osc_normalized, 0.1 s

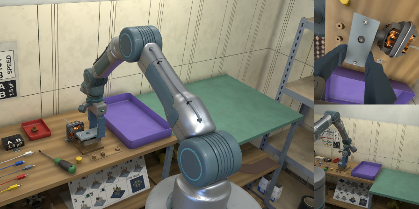R 642 -250 70, -1 0 -100, 95 -31 0, 49. Camera -208 717 930, 44 -76 -48, -82 -55 12

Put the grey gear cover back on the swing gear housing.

[-0.001, 0.001, -0.018, 0.000, 0.000, 0.000, 0.14]
